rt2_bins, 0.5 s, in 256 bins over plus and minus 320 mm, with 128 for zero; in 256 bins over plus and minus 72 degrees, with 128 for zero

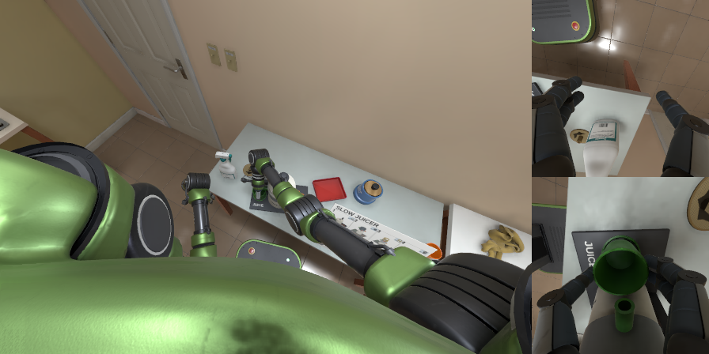R 429 128 76, 1 0 -100, 99 17 1, 62, tips 0 -40 145, 12 39 146, -12 39 146. L 319 398 125, 0 0 -100, 15 99 0, 103, tips 0 60 146, 12 -60 147, -12 -60 147. Base. Camera 93 15 964, 43 10 -90, 22 -97 0

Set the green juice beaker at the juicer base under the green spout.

0 128 128 127 128 128 128 131 128 123 129 128 132 129 128 132 129 128 128 128 128 128 128 46 128 128 128 128 128 128 128 128 128 128 128 128
